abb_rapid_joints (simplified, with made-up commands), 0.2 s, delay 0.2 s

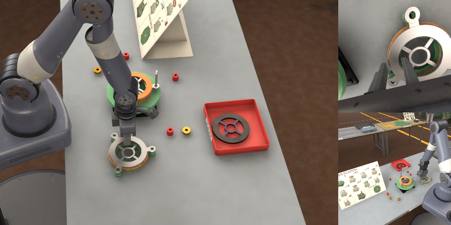R joints 26 42 120 0 18 -8, 326 -129 836, 0 0 -100, -30 -95 0, 31. Torso joints 541. Base. Camera -95 -1137 2277, 31 56 -77, 90 -44 5
MoveAbsJ [25.9,41.7,120.4,-0.1,17.7,-8.2], v10, fine, tool0;
g_MoveTo 31.4;
Set_torso [541.2];
Set_base [0.0,0.0,0.0];

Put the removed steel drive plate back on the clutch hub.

MoveAbsJ [25.9,42.2,120.3,-0.1,17.3,-8.3], v10, fine, tool0;
Set_base [-0.2,0.1,0.0];
